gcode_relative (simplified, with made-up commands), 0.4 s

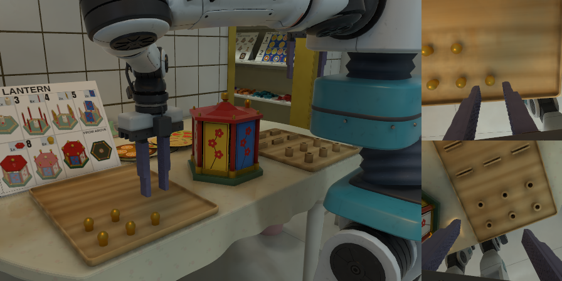R 368 -289 289, 0 0 -100, -56 -83 0, 100. L 342 356 92, 0 0 -100, 0 -100 0, 36. Base. Camera -203 745 391, 67 -69 -28, -71 -70 1

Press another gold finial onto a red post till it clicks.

T2 G91 G1 X-1.2 Y3.0 Z-25.0
